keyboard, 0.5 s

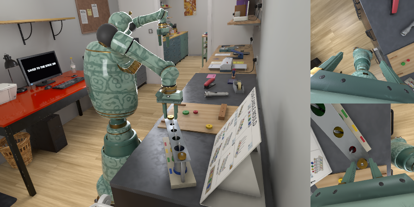R 36 432 875, -1 100 -1, -94 -1 34, 38. L 49 201 1636, 0 100 0, 44 0 -90, 110. Base. Camera 569, -3 38 92, 100 8 0

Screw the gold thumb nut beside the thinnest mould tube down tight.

R> f1 s1 q17
